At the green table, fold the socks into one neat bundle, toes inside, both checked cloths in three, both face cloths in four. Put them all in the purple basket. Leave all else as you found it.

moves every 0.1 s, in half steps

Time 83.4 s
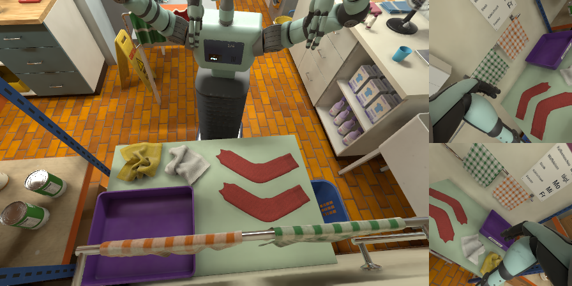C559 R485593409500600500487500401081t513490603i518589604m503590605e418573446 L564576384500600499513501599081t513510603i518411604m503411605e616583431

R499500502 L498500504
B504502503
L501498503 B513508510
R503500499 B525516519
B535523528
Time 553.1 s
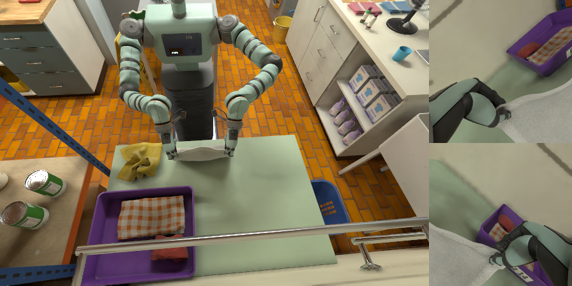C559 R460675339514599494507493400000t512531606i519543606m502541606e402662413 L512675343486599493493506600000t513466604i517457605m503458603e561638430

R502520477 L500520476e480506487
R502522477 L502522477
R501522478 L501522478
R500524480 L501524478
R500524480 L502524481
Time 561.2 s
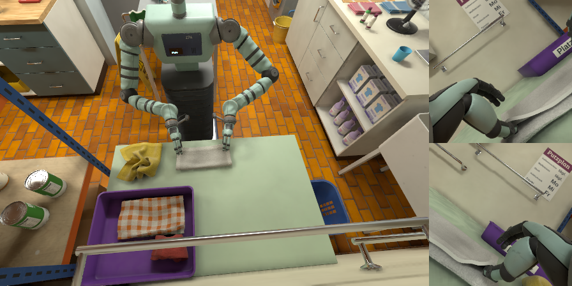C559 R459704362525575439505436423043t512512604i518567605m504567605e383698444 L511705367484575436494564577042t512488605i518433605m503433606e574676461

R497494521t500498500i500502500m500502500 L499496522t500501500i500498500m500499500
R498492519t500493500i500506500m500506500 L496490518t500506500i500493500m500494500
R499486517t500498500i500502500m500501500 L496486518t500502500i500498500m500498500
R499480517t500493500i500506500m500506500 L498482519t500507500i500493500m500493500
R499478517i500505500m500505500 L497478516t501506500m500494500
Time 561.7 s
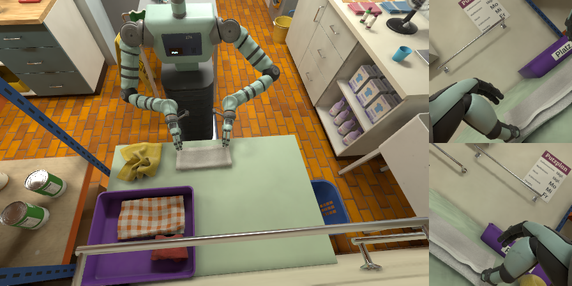C559 R459701367525575439505436423054t512506604i518573605m504573605e382699446 L511701373484575436494564577054t512494605i518427605m503427606e576676463

R498484510 L499484508
R498494504
L499498502
Le503494499
hold
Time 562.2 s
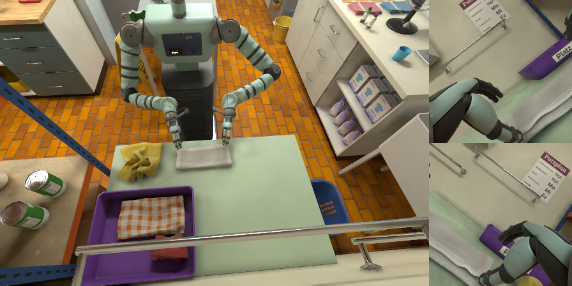C559 R459699368525575439505436423063t512502604i518577605m504577605e382699446 L511700374484575436494564577063t513499605i518423605m503422606e577674463

hold
R501500498513500506500t500498500i500502500m500502500 L500500500512500497500t500502500i500498500m500498500
R502500495526502510500e518490473 L499500497527498494500t500504500i500496500m500497500
R502502495530504511500t500496500i500504500m500504500 L499502497533498495500m500497500
R502502496530504511500t501498500i500502500m500502500 L499502497534498493500t500503500i500497500m500497500
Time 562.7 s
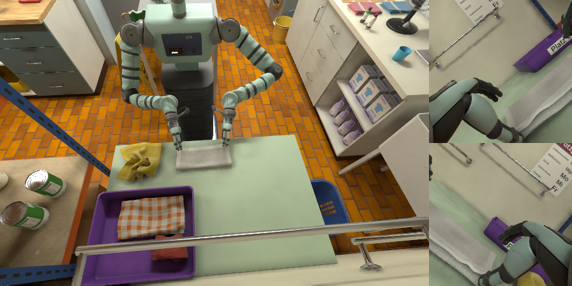C559 R459700368520585451507449414067t512499604i518580605m504579605e386698442 L511701373487585449495551586070t513502605i518419605m503420606e577670458

R503502497532502512500t501496500i500504500m500504500 L499502497534496493500t500503500i500497500m500497500
R503506497532502512500i500502500m500502500 L499506497534496493500t500503500i500497500m500496500e490466463
R502508496532504512500t500496500i500504500m500504500 L499508497533498495500t500503500i500497500
R502508496530504511500t500498500i500502500 L499506497533498495500t500503500i500497500m500496500
R502510496530502511500t500497500i500503500m500504500e537484475 L498508499534496493500
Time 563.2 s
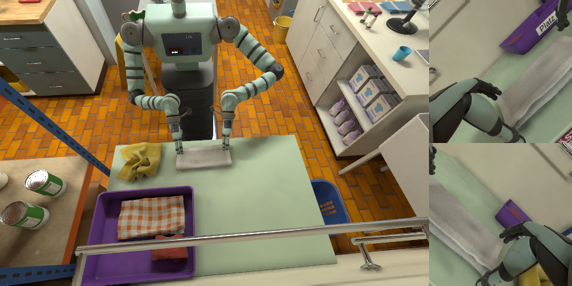C559 R460703367509597479509478403078t513494604i518585605m504584605e397695437 L511703373494597478495521598079t513506605i518414605m503415606e574662449

R502510496532502512500e530476467 L499508497534496493500t500503499i500498499m500497499
R502510496532504512500t500497499i500503499m500504500e524468465 L499510497533498495500m500498499
R502510496528504510500e517466466 L498510499531498494500
R500512500517502505500e503478477 L498514499518498495500t500501500i500497499
R499518502e491492491 L497518501
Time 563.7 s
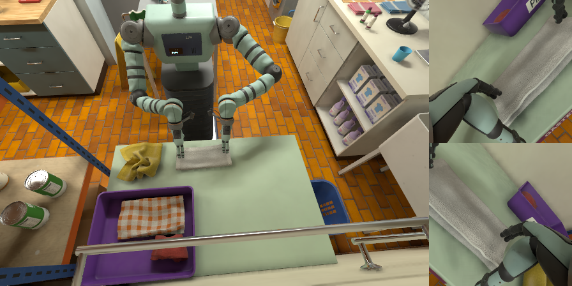C559 R460707367499600505507505400081t513491604i518588604m503589605e402688429 L511707373500600505493495600081t513509604i518415606m503412605e568658441

R497518501 L499518502500500500500
R499516502 L501516503
R499514502 L499514502
R499510502 L499510502
R499506502 L499506502
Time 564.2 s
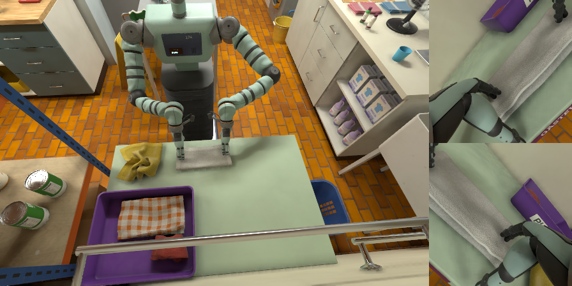C559 R460711367499600505507505400081t513491603i518589604m503589605e400688430 L511711373500600505493495600081t513509604i518413605m503412605e568660441

R499504502 L499504502m500499501
L499504502i500498499
Rm500499500 L499504502m501499501
R500502500 Li500497499
Ri500499500
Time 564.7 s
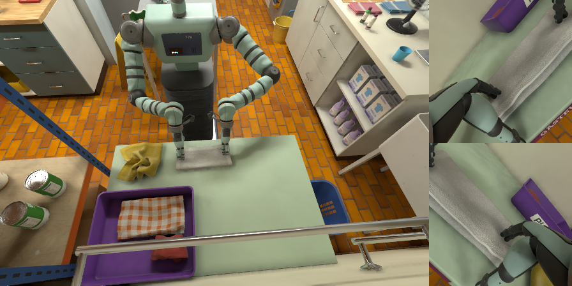C559 R460712367499600505507505400081t513491603i518589604m503589605e400689430 L511711373500600505493495600081t513509604i518413605m503411605e568661441

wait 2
Ri499499500
hold
Li499499500
Ri500498501m500499501
Ri500496501 Lm501500500
Ri500495502
Ri500494501 Li500499500
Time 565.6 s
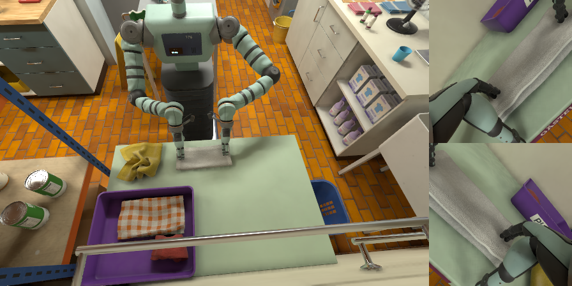C559 R460712367499600504507504400081t513491603i517586605m503589605e400689430 L511711373500600504493496600081t513509604i517411604m504411605e568661441

R499502502i500494501
hold
Ri500495501 Li501500500
Ri500494502
Ri500494502 Li500501500
Lm500499500
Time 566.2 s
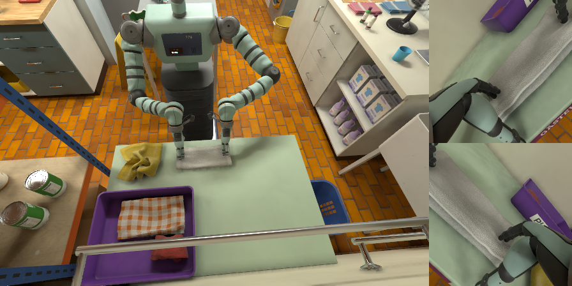C559 R460712367499600504507504400080t513491603i517579607m503588606e400689430 L511711373500600504492496600081t513509604i518411604m504411605e568661441

Ri500497500
Rm501500500
Ri500499499 Li500501501
R498504504i501500500m500501499 L498504504
R499504506i500499500 L499504506
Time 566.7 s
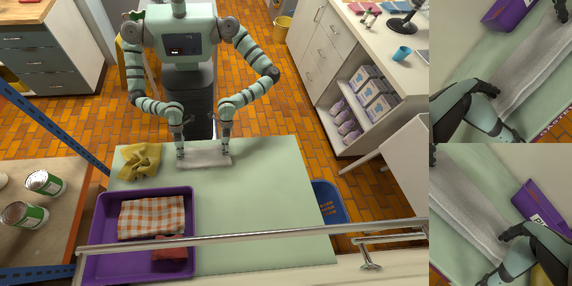C559 R460712367499600504507504400080t513491603i517579606m504588605e400689430 L511712373500600504493496600081t513509604i518411604m503411605e568661441

R499502506 L499504506
R499502508i500497501 L499504508i500502501m500501501
R500504511 L498502510
R499502513 L499502513i500503501m500503501
R498502514 L498504514
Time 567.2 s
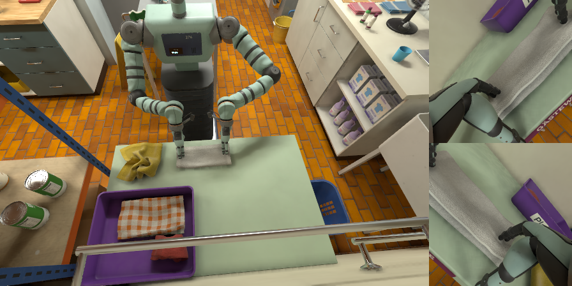C559 R460712369500600504507504400081t513491603i517580607m504589605e400690431 L511711375500600504493496600081t513509604i518412605m503409605e569661442

R499502517m500499501 L498504514m500504501
R498502519i500498500 L499504517m500504501
R497504521 L500504520
R498504523 L499504522i501500500m500504501
R498502523 L497504521
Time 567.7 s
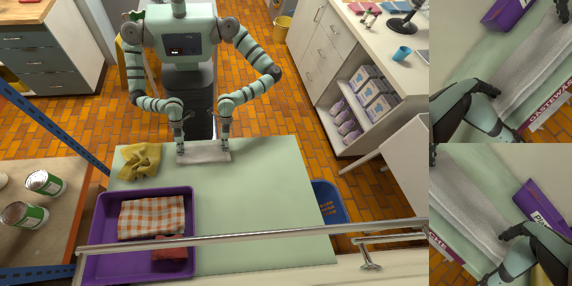C559 R459712374500600504507504400081t513491603i517580606m504589605e399693434 L511711379500600504493496600081t513509604i518413605m503410605e570661444

R498502525 L497504523i501499500
R499502528 L498504525m500504501
R498504530 L499504526
R497504531e494512513 L499504528i500499500
R496502533e495512515 L498504530
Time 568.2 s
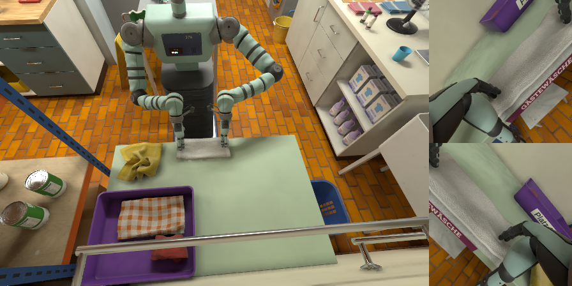C559 R459712381500600504507504400081t513491603i517580606m504589605e398696438 L510711385500600504493496600081t513509604i518412605m504411605e572661446

R495502531m499498500e499512517 L497504527
R498502519 L499504517
Rm499499501 Lm500505501
Ri500497501
hold
hold
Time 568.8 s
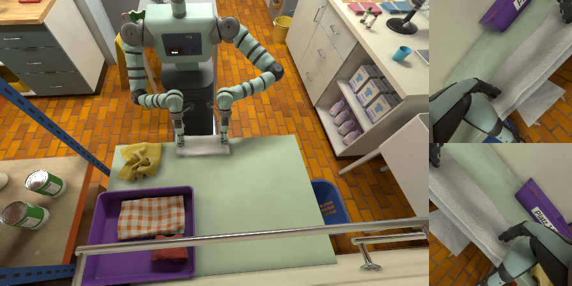C559 R458712385500600504507504400081t513491603i517579607m503588606e398698440 L510711389500600504493496600081t513509604i518412605m504411605e573661448

Ri501498500 Li500498499m500505500
R498504504 L498504504
R499504508i501499500e496500500 L499504508
R500504511e492498499 L499504513
R499504513m500499499e496500500 L500504515i500497499m500503501
R498502514e497502503 L500504515m500502501
